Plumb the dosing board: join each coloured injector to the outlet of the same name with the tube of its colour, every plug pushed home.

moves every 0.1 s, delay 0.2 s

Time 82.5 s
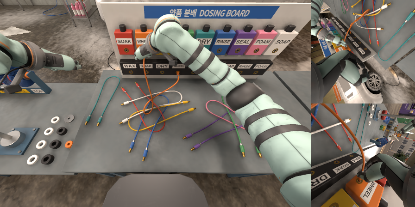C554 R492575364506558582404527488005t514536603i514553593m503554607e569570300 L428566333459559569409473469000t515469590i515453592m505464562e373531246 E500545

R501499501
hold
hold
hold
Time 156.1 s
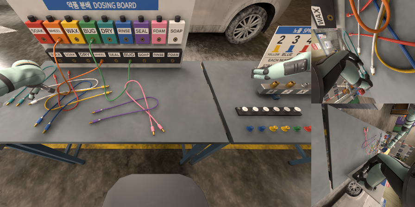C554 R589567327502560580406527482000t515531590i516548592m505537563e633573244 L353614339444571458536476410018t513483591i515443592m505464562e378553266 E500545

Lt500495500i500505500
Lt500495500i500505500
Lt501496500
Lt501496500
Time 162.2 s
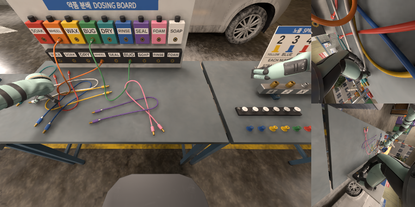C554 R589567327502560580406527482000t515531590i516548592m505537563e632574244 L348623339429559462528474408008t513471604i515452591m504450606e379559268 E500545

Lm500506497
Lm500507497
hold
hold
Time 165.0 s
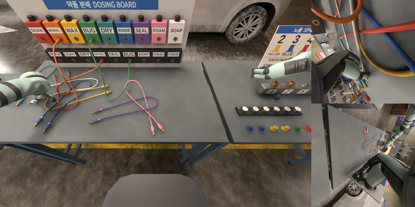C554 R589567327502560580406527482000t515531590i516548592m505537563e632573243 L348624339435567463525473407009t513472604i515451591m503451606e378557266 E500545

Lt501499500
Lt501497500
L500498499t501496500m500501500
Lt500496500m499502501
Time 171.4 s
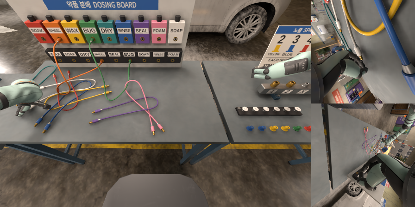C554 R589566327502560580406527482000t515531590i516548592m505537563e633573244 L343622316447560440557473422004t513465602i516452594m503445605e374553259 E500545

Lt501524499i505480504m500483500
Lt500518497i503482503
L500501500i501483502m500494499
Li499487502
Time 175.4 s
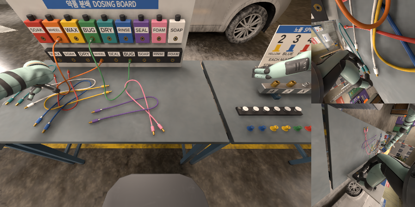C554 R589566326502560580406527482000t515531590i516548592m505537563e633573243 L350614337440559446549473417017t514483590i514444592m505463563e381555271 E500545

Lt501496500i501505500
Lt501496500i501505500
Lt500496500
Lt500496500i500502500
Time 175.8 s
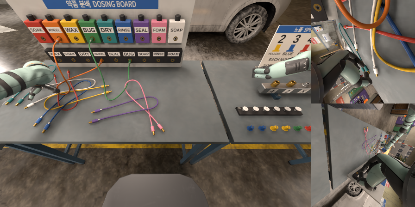C554 R589566326502560580406527482000t515531590i516548592m505537563e633573243 L350614337440559446549473417010t515478590i515450592m505463563e381556271 E500545

Lt500496500
Lt500496500
Lt500496500
Lt500505508m500505503
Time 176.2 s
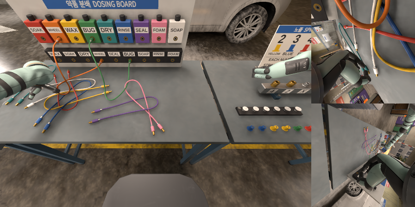C554 R589566326502560580406527482000t515531590i516548592m505537563e633573243 L350614337440559446549473417004t515474591i516452592m505463563e381556271 E500545

Lt499510510m500501507
Lt499511509m499497511
Lt499508506m499495512
Lt499506504m500497510
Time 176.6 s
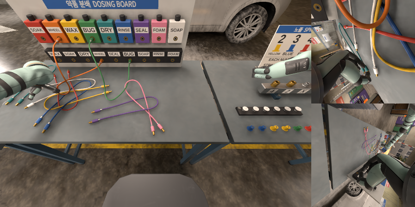C554 R589566326502560580406527482000t515531590i516548592m505537563e633573243 L350614337440559446549473417008t514479599i516452592m505466568e381556271 E500545

Lt499505503m500499508
Lt499504502m500499507
Lm500499507
Lm500499507
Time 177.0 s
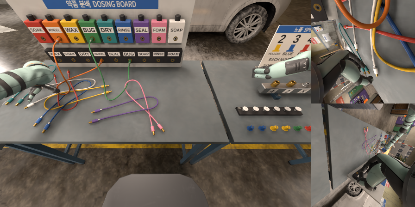C554 R589566326502560580406527482000t515531590i516548592m505537563e633573243 L350614337440559446549473417018t513487604i516452592m504462580e381556271 E500545

Lm500498507
Lm500498507
Lm500497507
Lm500497506
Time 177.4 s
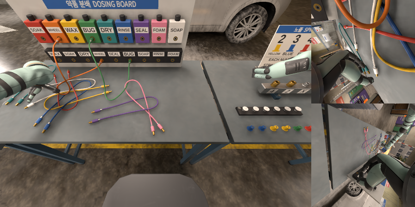C554 R589566326502560580406527482000t515531590i516548592m505537563e633573243 L350614337440559446549473417020t512489605i516452592m504461590e381556271 E500545

Lm499497506
L499501498501501499500m499496506
L498503497502501498500m500496506
L496506495503501497500m500495506
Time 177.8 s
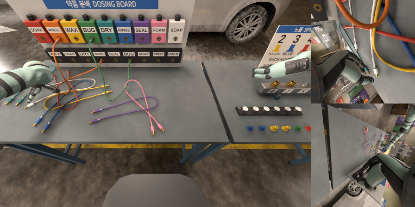C554 R589566326502560580406527482000t515531590i516548592m505537563e633573243 L350614337440559446549473417021t512489605i516452592m504458597e381556271 E500545

L495508495503501497500
L495508495503501497500
L496508495503500496500
L497508496502500497500
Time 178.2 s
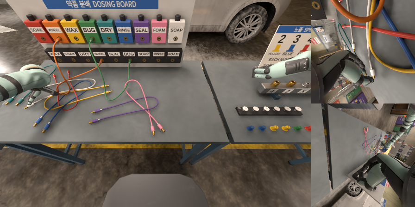C554 R589566326502560580406527482000t515531590i516548592m505537563e633573243 L349618335442564449546474415024t512489605i516452592m503452605e380556269 E500545

L497507496
L498505497
L499502498501500500500
hold
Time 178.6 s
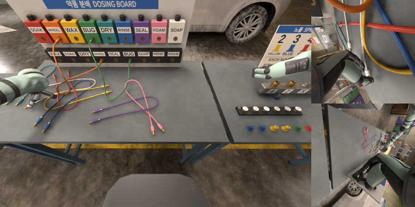C554 R589566326502560580406527482000t515531590i516548592m505537563e633573243 L347622334444567451545475414024t512489605i516452592m503451605e379557267 E500545

hold
hold
Lt500483500
hold
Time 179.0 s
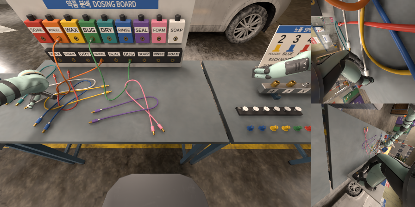C554 R589566326502560580406527482000t515531590i516548592m505537563e633573243 L347623334444567451545475414024t512489605i516452592m503451605e378557267 E500545

hold
hold
Lt501494499
Lt501492498
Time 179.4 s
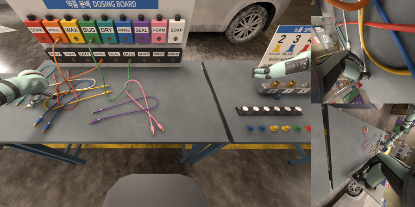C554 R589566326502560580406527482000t515531590i516548592m505537563e633573243 L347623334444567451545475414010t512475605i516452592m503451605e378557267 E500545

Lt502490497
Lt502489496
hold
Lt501490496
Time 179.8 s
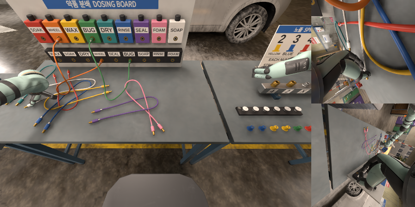C554 R589566327502560580406527482000t515531590i516548592m505537563e633573243 L347623334444567451545475414009t513472605i515451592m503450605e378557267 E500545

hold
hold
L500501500496500504500
L501502500493500507500
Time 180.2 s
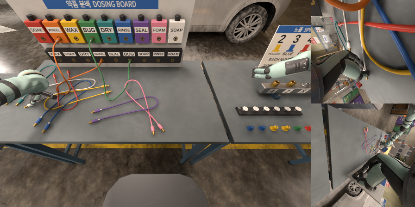C554 R589566327502560580406527482000t515531590i516548592m505537563e633573243 L347623334444567451545475414008t513470604i515450593m503450606e378557267 E500545

L501501499495500506500
L500501499
hold
hold
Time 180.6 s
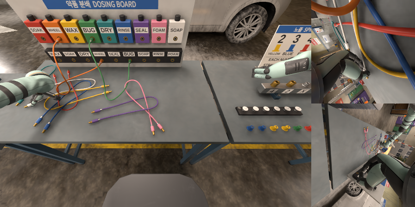C554 R589566327502560580406527482000t515531590i516548592m505537563e632573243 L347623334439559447547473416008t513470604i515450592m503450606e380559270 E500545

Lt502486496m500503499
Lt502484496m501504499
Lm501505498
Lm501507498
Lm501508497
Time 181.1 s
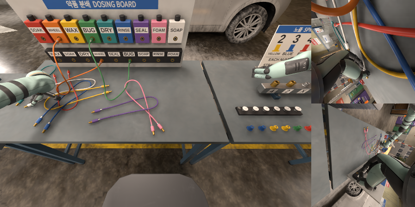C554 R589566327502560580406527482000t515531590i516548592m505537563e632573244 L347623334439559447547473416007t513469604i515450593m503449606e380559270 E500545

Lm501509496
Lm500510495
hold
hold
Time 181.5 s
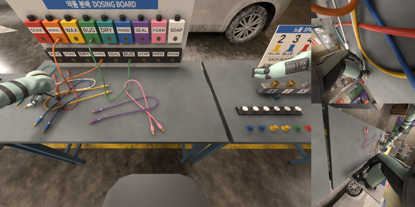C554 R589566327502560580405527482000t515531590i516548592m505537563e632573244 L347623334439559447547473416007t513469605i515450593m504450606e380559270 E500545

L502486501500502500500
L504469503499504500500
L506451503498507501500
L508439503498510503500e494469491
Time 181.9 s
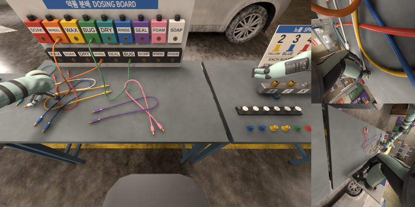C554 R589566327502560580406527482000t515531590i516548592m505537563e632573244 L347622334439559447547473416006t514469605i515450593m503451605e380558270 E500545

L508435502497512505500e495470490
L507434503497512506500
L506436503496512507500
L505436502496513508500
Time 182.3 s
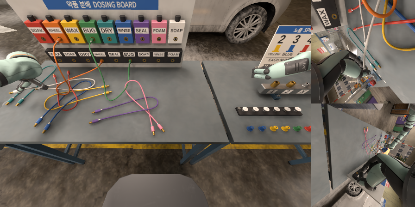C554 R589566327502560580406527482000t515531590i516548592m505537563e633573243 L350597337429555456535472410006t515469605i515449593m503451605e377546265 E500545

L505435502496513509500
L505435501496513509500
L505435500497513509500
L505436501498512510500
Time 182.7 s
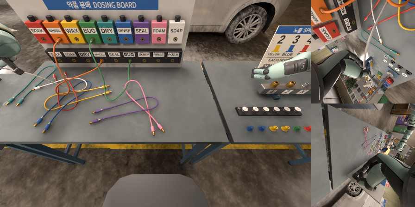C554 R589567327502560580406527482000t515531590i516548592m505537563e633573243 L352569339416543469520470407006t515469605i515449593m503451605e376537260 E500545

L505436501498512510500
L505436501498513510500
L504436501499513510500e503486497
L504436501500513510500
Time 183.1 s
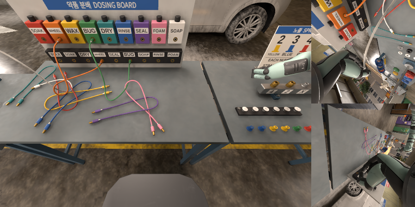C554 R589567327502560580406527482000t515531590i516548592m505537563e633573244 L354540340406529485505468405006t515469605i515449593m503451605e376531257 E500545

L505436500501513510500
L505436500501513510500
L507436501501513510500
L510436500502514510500
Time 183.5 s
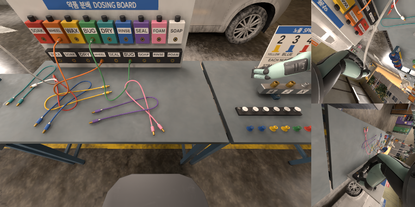C554 R589567327502560580406527482000t515531590i516548592m505537563e633573244 L356512342401515504491468406006t515469605i515449593m503451605e377525256 E500545

L515438499502514510500
L521440497502513509500
L529443496503513508500e514482509
L536447495503513507500
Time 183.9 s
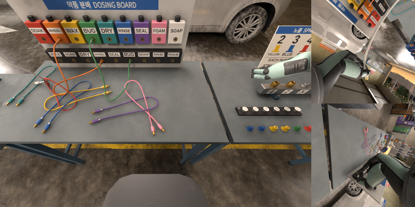C554 R589567327502560580406527482000t515531590i516548592m505537563e633573243 L361483343403501525476467409006t516469605i515449593m503451605e381520260 E500545

L544454493503513507500
L550461493503513506500
L554468495503513505500
L557474496503513504500
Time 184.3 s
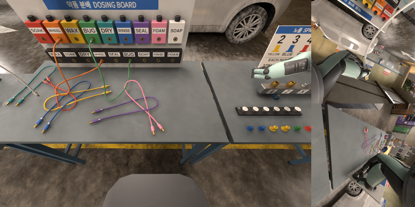C554 R589567327502560580406527482000t515531590i516548592m505537563e633573244 L374462342409491541464467413006t516469605i515449593m503451605e388512264 E500545

L560481498503513503500
L561486499502514502500
L562491500501514502500e518490510
L562495501501513501500
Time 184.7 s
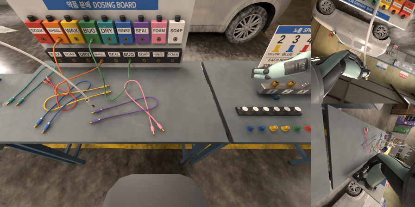C554 R589567327502560580406527482000t515531590i516548592m505537563e632573244 L402449341421482559448468421006t516469605i515449593m503451605e396506269 E500545

L562497502502513501500
L561499503501513501500
L561500503501514501500
L561500502501514500500
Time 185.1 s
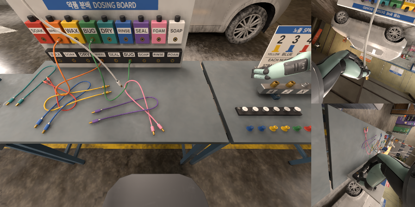C554 R589567327502560580406527482000t515531590i516548592m505537563e632573244 L430446342435479573434468432006t516469605i515449593m503451605e404502274 E500545

L561499502501514500500
L562499503501513501500
L562499503501513501500
L561499502502514500500e531496509
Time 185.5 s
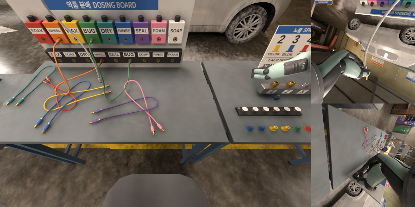C554 R589567327502560580406527482000t515531590i516548592m505537563e632573243 L455447344450478584423468445006t516469605i515449593m503451605e416499280 E500545

L560499502502514500500
L560500503501513500500
L561500503501513500500
L561499503502512500500
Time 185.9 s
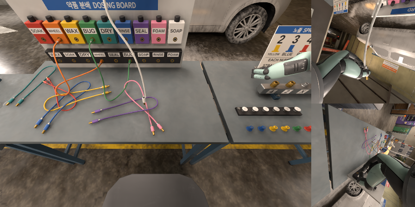C554 R589567327502560580405527482000t515531590i516548592m505537563e632573243 L487447346470476592413468463006t516469605i515449593m503451605e430497284 E500545

L561499504502510500500
L560501503501507500500
L558509503501504500500
L552520503500502500500
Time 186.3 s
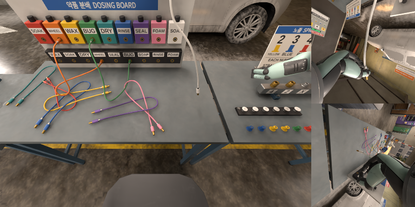C554 R589567327502560580405527482000t515531590i516548592m505537563e632573243 L516447349486475596408469478006t516469605i515449593m503451605e450497285 E500545

L525537503499501500500
L495551502498500500500e471523526
L470554503496500499500
L458551501495500499500
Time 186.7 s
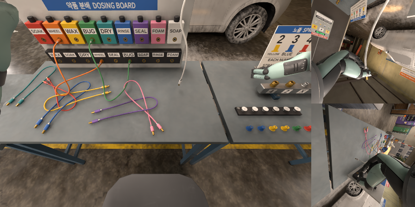C554 R589567327502560580405527482000t515531590i516548592m505537563e631573244 L537455350490475596407468482006t516469605i515449593m503451605e464500285 E500545

L456548499495500500500
L458548498495500500500
L458549498494499499500
L457549500492499499500
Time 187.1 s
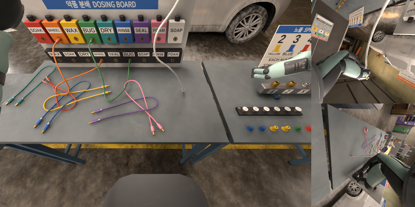C554 R589566326502560580406527482000t515531590i516548592m505537563e632573243 L524481351490481598407468484006t516469605i515449593m503451605e443511295 E500545

L457550501490499500500
L458551501489499500500
L459551501488499499500
L463547501487500498500
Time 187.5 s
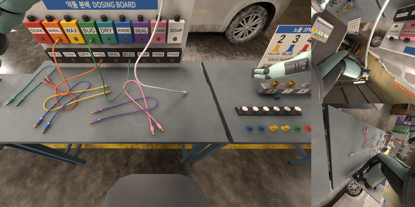C554 R589567327501560580405527482000t515531590i516548592m505537563e632573243 L506503351490491599406467488006t516469605i515449593m503451605e422524297 E500545

L477528500491500499500
L491509499
hold
L500498499499499500500
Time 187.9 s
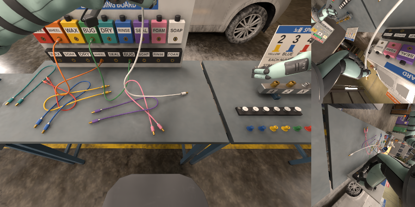C554 R589566327502560580406527482000t515531590i516548592m505537563e633573243 L493523352490507599406468493006t516469605i515449593m503451605e409533294 E500545

L499498499
hold
hold
hold
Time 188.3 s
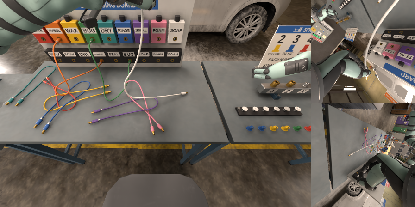C554 R589567327502560580405527482000t515531590i516548592m505537563e632573243 L492523352489509599406467493006t516469605i515449593m503451605e408533294 E500545

hold
L498498499
hold
hold
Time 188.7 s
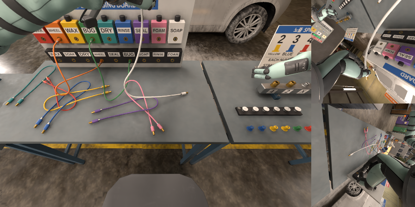C554 R589566327502560580406527482000t515531590i516548592m505537563e632573243 L492523352489509599406467493006t516469605i515449593m503451605e408533294 E500545

hold
hold
L485520500494500499500
L472543502487501499500
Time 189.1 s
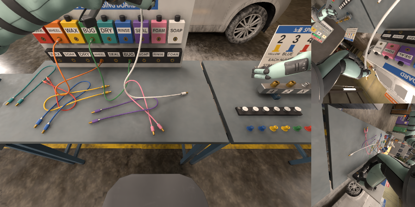C554 R589567327502560580405527482000t515531590i516548592m505537563e632573243 L492523352489509599406467493006t516469605i515449593m503451605e408533293 E500545

L471553505485501498500
L476556508485500498500
L485558512485500499500
L492559515486500499500
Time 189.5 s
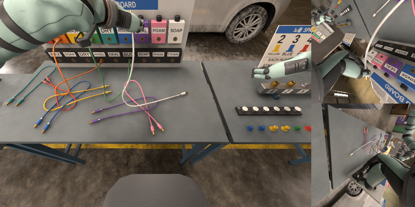C554 R589566327502560580406527482000t515531590i516548592m505537563e632573243 L482543354491526596405469499006t516469605i515449593m503451605e400539290 E500545

L499559518487500499500
L504557520489500499500
L508557521490500499500
L510556523491500499500
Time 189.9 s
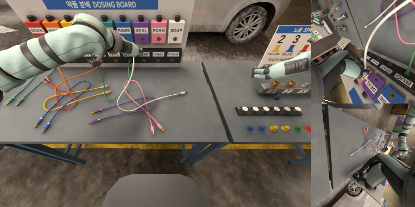C554 R589566327502560580405527482000t515531590i516548592m505537563e632573243 L480570362491546589405470506006t516469605i515449593m503451605e399551290 E500545

L510554526493500499500
L509551529495500500500
L506539532497500500500
L502525533
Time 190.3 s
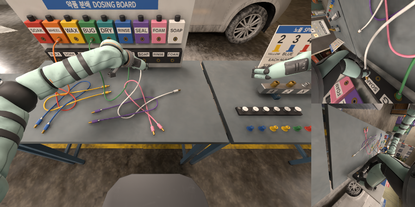C554 R589566327502560580406527482000t515531590i516548592m505537563e632573243 L484595373492557582404473509006t516469605i515449593m503451605e408563294 E500545

L500511528
L500502520
L500498510
hold
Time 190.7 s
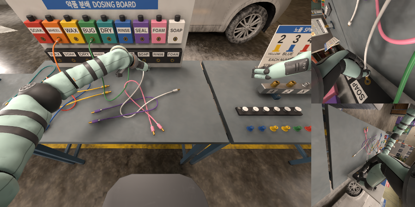C554 R589567326502560580405527482000t515531590i516548592m505537563e632573243 L485606386492559581404473510006t516469605i515449593m503451605e420568298 E500545

L499497499
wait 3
L500498499
hold
hold
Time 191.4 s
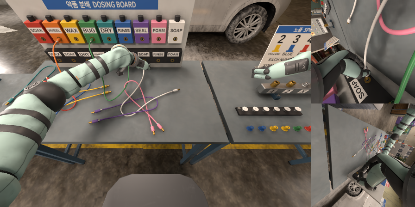C554 R589567326502560580405527482000t515531590i516548592m505537563e632573243 L485606388492558581404473510006t516469605i515449593m503451605e423568299 E500545

hold
L504495496
L508492494
L509492494
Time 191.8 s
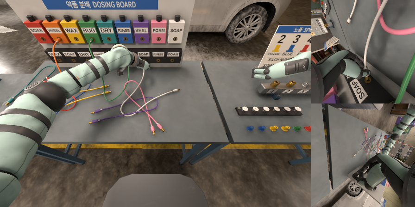C554 R589566326502560580405527482000t515531590i516548592m505537563e632573243 L486606388492558581404473510006t516469605i515449593m503451605e423568299 E500545

L507494495
L503496496
L500497498
hold
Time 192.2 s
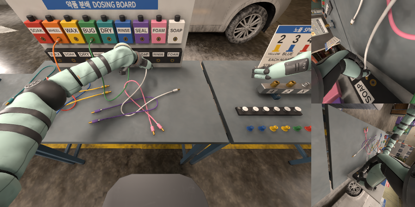C554 R589567326502560580405527482000t515531590i516548592m505537563e632573243 L489604386492558581404473510006t516469605i515449593m503451605e424567299 E500545

hold
L497500500
L495503502501500500500
L494504504502499500500
L494504504502499499500
